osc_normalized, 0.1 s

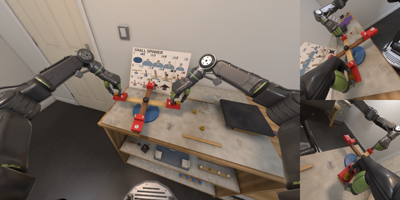R 498 -123 133, -1 0 -100, -27 96 1, 20, tips 15 22 125, 15 71 125, 6 44 74, -10 40 66, -22 39 59. L 543 228 135, 0 0 -100, 2 100 0, 9, tips 15 -31 124, 15 -64 125, 7 -45 63, -10 -42 56, -22 -42 51. Base. Head 3 44. Camera 107 7 511, 72 4 -69, 5 -100 0

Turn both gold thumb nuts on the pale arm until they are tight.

[-0.002, -0.004, -0.001, 0.000, 0.000, 0.000, 0.59, 0.000, 0.000, 0.000, 0.000, 0.000, 0.000, 0.000, 0.000, 0.000, 0.000, 0.000, 0.000, 0.000, 0.000, 0.000, 0.000, -0.002, 0.002, 0.001, -0.002, -0.035, 1.00, 0.000, 0.000, 0.000, 0.000, 0.000, 0.000, 0.000, 0.000, 0.000, 0.000, 0.000, 0.000, 0.000, 0.000, 0.000, 0.000, 0.000, 0.000, 0.000, 0.000]
